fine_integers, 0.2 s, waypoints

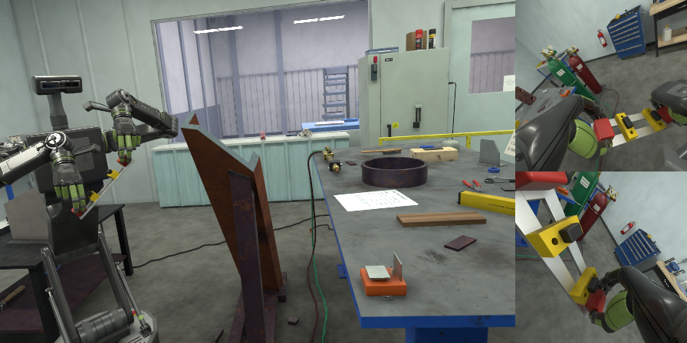R 554 -116 1082, 5 -7 -100, 99 -14 5, 34, tips 15 21 124, 24 71 125, 6 71 126, -10 43 56, -22 42 51. L 567 42 1207, 3 -15 -99, -99 15 -5, 34, tips 15 -22 124, 23 -71 125, 6 -71 125, -10 -42 56, -22 -42 51. Base. Camera 1710 -371 1382, -74 64 -22, 67 74 -9
55427,-11598,108187,23109,20092,-124,3422,1546,2146,12422,2374,7067,12531,640,7069,12554,-1033,4281,5551,-2220,4165,5051,56695,4225,120658,19928,-23213,1953,3421,1464,-2218,12420,2310,-7133,12529,550,-7144,12492,-984,-4204,5613,-2193,-4218,5096,0,0,0

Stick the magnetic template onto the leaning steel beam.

55497,-11488,108337,23116,20090,-132,1979,1986,4938,11530,2161,5654,12110,583,5678,12084,-1066,4225,5604,-2187,4162,5055,56739,4161,120574,19913,-23191,1969,1947,1801,-5039,11592,2186,-5654,12132,537,-5876,12082,-1031,-4148,5688,-2134,-4136,5126,-3851,5214,-389
